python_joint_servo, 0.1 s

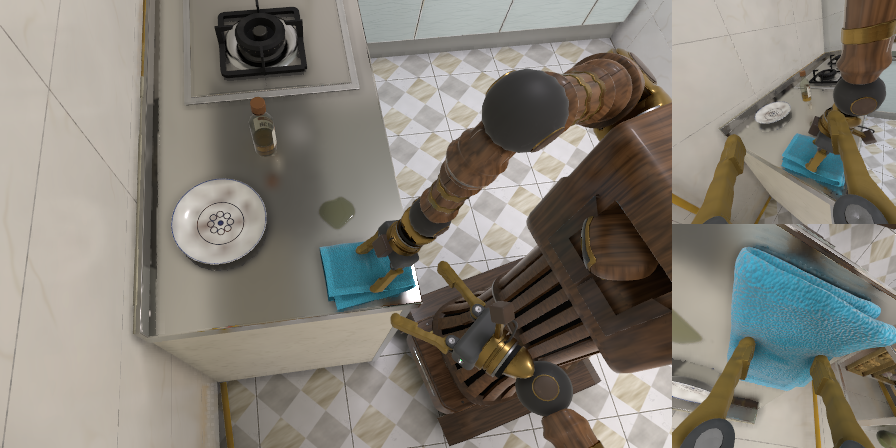R joints 126 -13 2 123 2 23 14, 442 -190 28, 42 -2 -91, 4 100 0, 70. L joints 79 39 86 126 5 25 74, 431 -61 234, 43 -88 -19, -90 -44 0, 100. Torso joints 357. Camera 649 81 964, -17 -38 -91, -94 35 3
right.servo_j([2.206, -0.228, 0.036, 2.151, 0.029, 0.398, 0.241])
right.gripper.move(0.070)
left.servo_j([1.383, 0.680, 1.509, 2.203, 0.094, 0.434, 1.287])
left.gripper.move(0.100)
torso.move(0.357)

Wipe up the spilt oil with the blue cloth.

right.servo_j([2.180, -0.068, -0.041, 2.109, -0.089, 0.379, 0.181])
left.servo_j([1.384, 0.679, 1.509, 2.201, 0.095, 0.432, 1.287])
